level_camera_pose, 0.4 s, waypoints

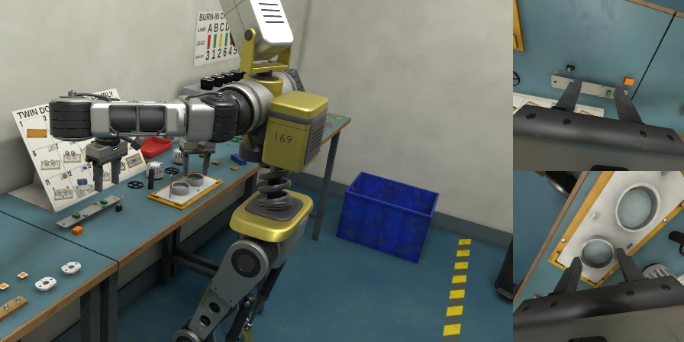R -124 660 1509, -1 100 0, -90 -1 -44, 59. L -335 591 1208, -1 100 0, -43 0 -90, 54. Base. Camera 713, 5 38 92, 99 -13 0
R469665627499600500410499456059 L416648552499600500457500410054 B500500500

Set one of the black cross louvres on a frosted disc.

R455654624499600500410499456062
